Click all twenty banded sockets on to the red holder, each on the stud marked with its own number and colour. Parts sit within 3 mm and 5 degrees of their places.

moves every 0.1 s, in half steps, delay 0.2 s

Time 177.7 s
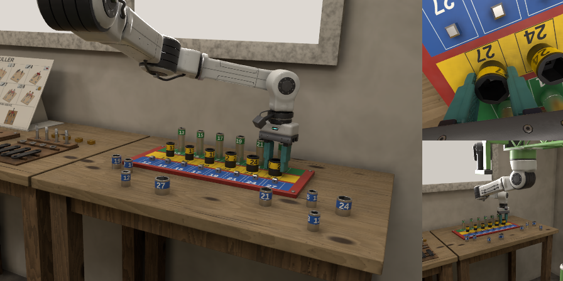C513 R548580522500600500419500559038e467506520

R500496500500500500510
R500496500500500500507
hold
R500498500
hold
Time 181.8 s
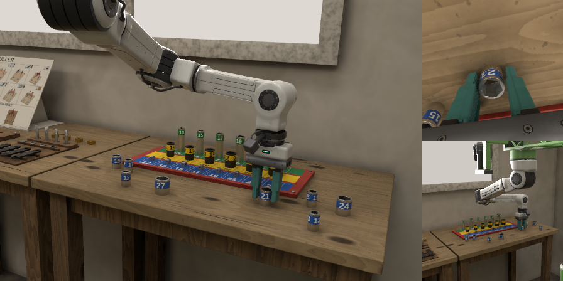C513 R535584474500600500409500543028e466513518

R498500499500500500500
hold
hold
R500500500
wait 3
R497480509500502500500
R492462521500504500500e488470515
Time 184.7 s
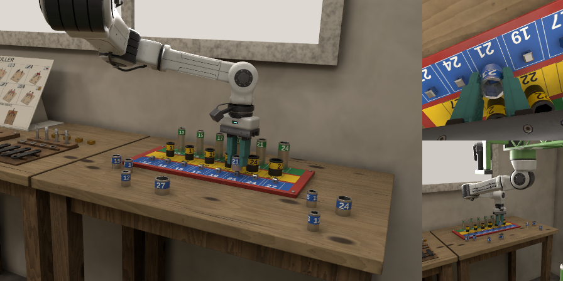C513 R521577515500600500420500560028e440502524

R500514500
R500516500
R500516500
R500516500
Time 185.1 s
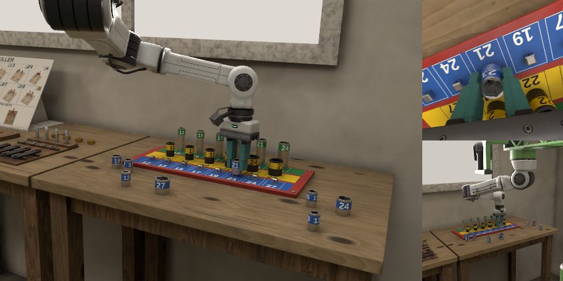C513 R521579516500600500420500560028e441503524

R500518500
R500522500
R500524500
R500526500
R500528500
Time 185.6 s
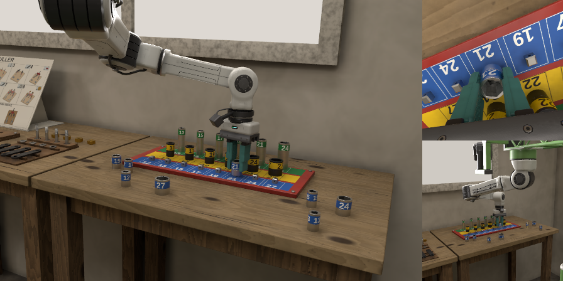C513 R521580516500600500420500560028e441504524

R500530500
hold
hold
R500510500
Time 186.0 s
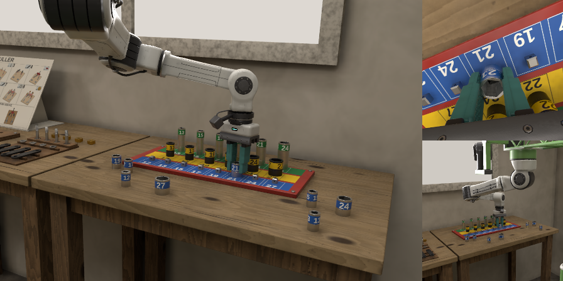C513 R521581516500600500420500560028e441505524

R499498502e501490503
R499496502e501490503
hold
hold
R499496502500500500510
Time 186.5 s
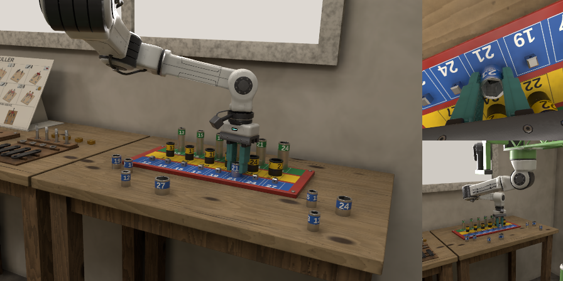C513 R521581516500600500420500560028e441504524

R499496502500500500507
hold
hold
R500498500
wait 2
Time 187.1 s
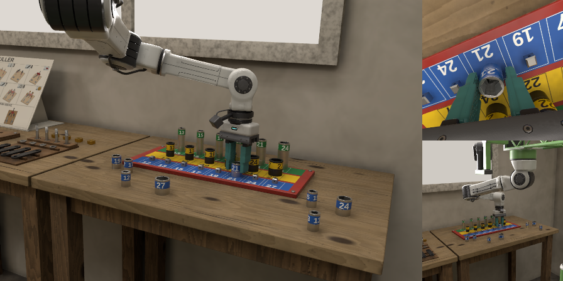C513 R521580516500600500420500560035e441503524

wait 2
R500462500500500500518
R493426495499502502500
R467426479497502503500
R439450462497502503500e448472502
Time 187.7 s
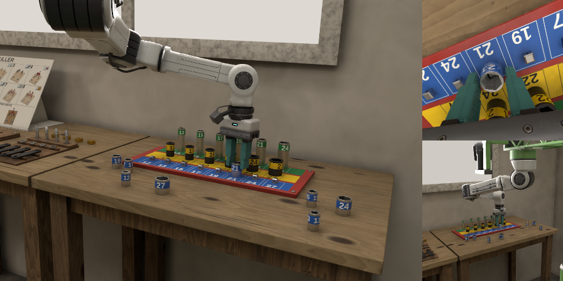C513 R520572516499600500421500561035e440500525

R419480448497502503500e429482497
R408502442497504503500
R406514442495504502500
R406516442494502504500
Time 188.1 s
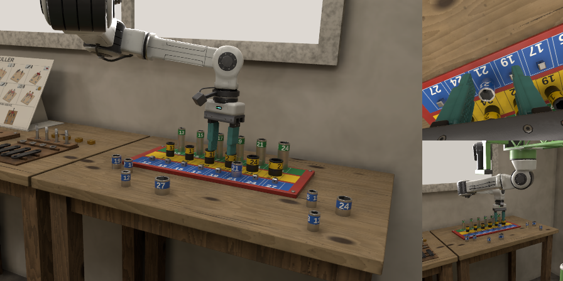C513 R505567506498600498422500562053e426496524

R410516445494502504500e427504477
R415514447e430498476
R426512453497502503500
R439510462
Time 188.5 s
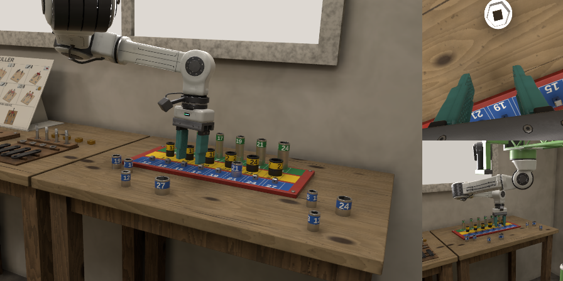C513 R485570494496600495423500564053e409497519

R465506479
hold
hold
hold
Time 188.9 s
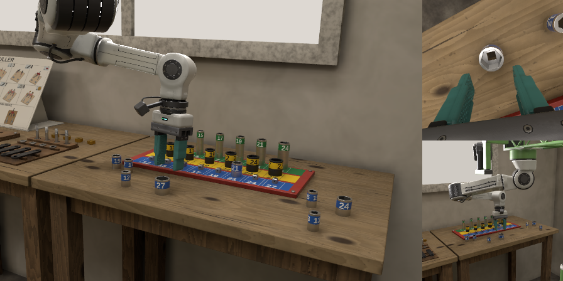C513 R477571489495600494423500564053e402498516

R489514489503502497500
R481532482507502494500
R484540486509500493500
R492540493508500495500
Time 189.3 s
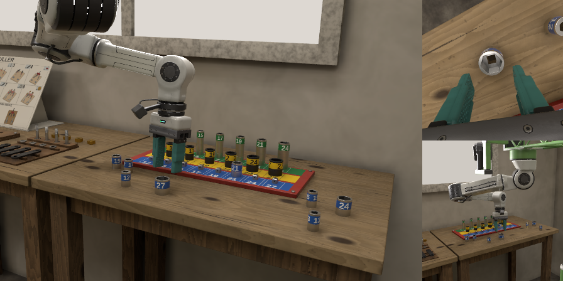C513 R475576487497600497424500565053e400500514

R497538497
R498530499503500499500
R500516500
hold
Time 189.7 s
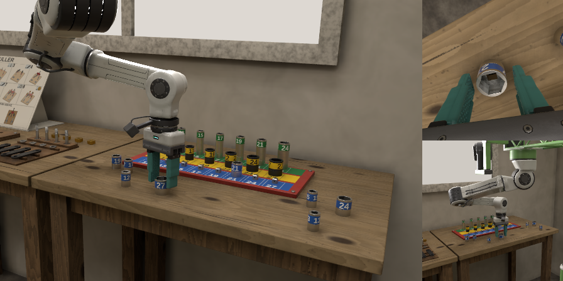C513 R474583486499600500424499565053e398504512

R500500500
R500500500500500500460
R500500500500500500460
R500500500500500500460
hold
R500498500500500500460
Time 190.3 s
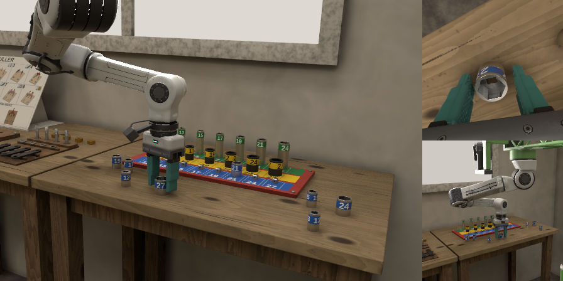C513 R474584486500600500424499565045e398505512

R500498500500500500460
hold
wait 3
R512478502500498500500
R530462507500496500500e526484521
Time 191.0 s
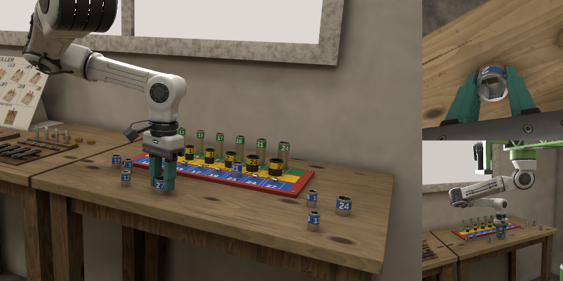C513 R474584486500600500424499565036e398505512

R559466513500496500500e556494532
R586480521500494500500e583510535
R600488524500492500500e597518532
R602490525500492500500e597514527
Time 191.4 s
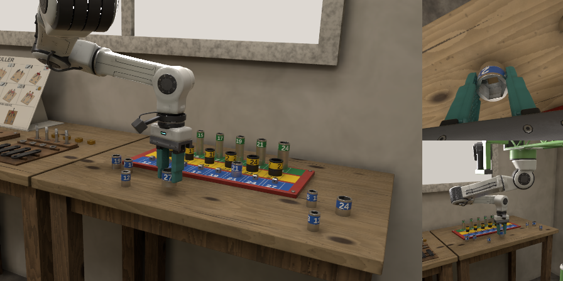C513 R483578488500600500422500563036e409504517

R604490526501492498500e597510521
R604490526501492498500e594506516
R604490526501492498500e594502512
R603490528501492498500e592500506
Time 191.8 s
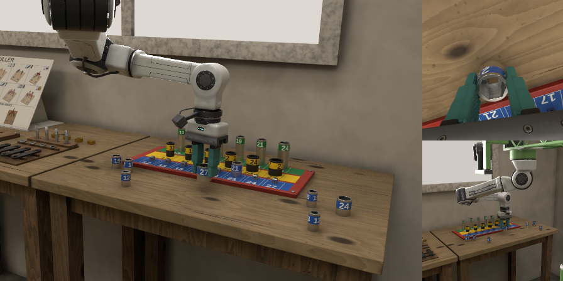C513 R505576494500600500418500558036e431507522

R601490527500492500500e591498502
R599490526500492500500e591496497
R595490525501492498500e586494494
R586492521503494499500
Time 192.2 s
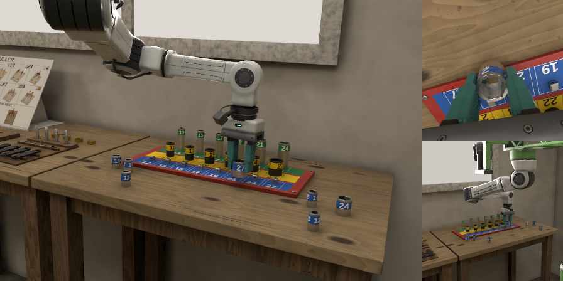C513 R527574499499600499415500553036e451506523

R566502518503496499500
R544512512501496498500
R521510508
hold
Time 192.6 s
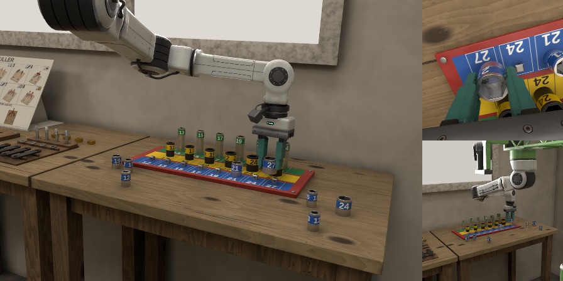C513 R544574504500600500413500548036e464507521

hold
hold
R500502500
R502506501502498501500
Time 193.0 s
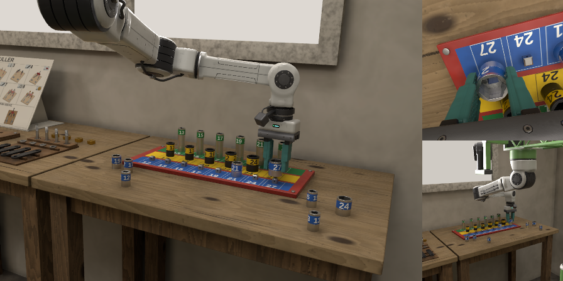C513 R545575504500600500412500548036e464507520

R502510501
R501514498500500500500
R498514499
R500514500
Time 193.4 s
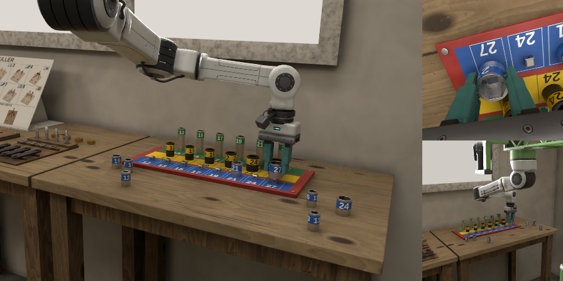C513 R545577504500600500412500548036e465508520

R500514500
R500516500
R500516500
R500516500
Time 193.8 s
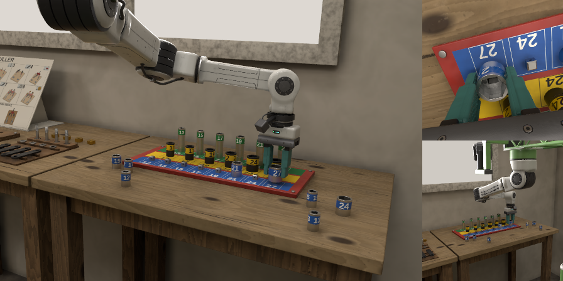C513 R545579504500600500412500548036e465509519

R500518500
R500522500
R500524500
R500526500
R500528500
R500530500e501508496
hold
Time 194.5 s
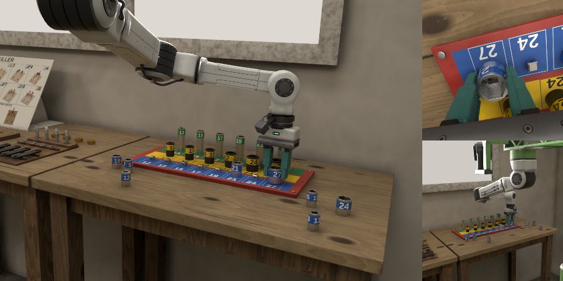C513 R545580504500600500412500548036e465510519

hold
hold
R499510502
R499498502
R499496502
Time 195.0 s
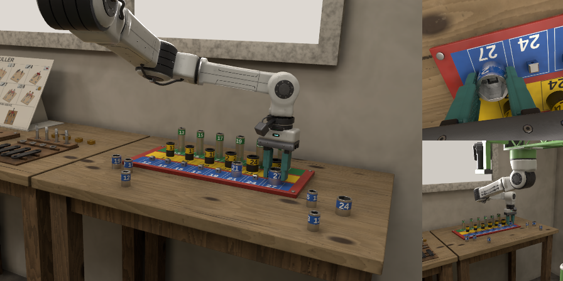C513 R545581504500600500412500548036e465509519

hold
hold
R499496502500500500510
R499496502500500500507
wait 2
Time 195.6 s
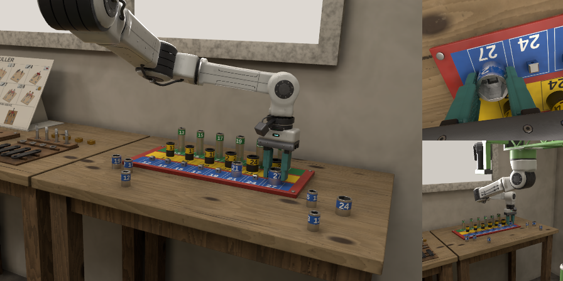C513 R545581504500600500412500548036e465510519

R500498500
hold
hold
hold
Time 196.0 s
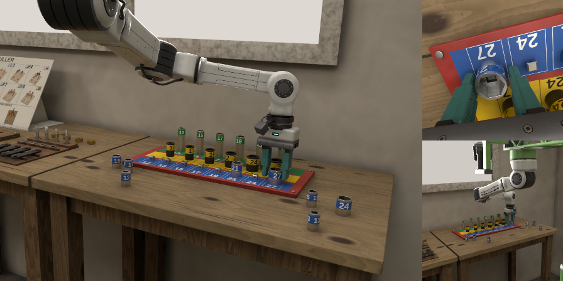C513 R545580505500600500412500548043e465509519

hold
R501468498497496501500
R502438494496490500496
R515430478495484502500e519468505
R532446461492480504500e540478496
R548476441490480503500e558496483
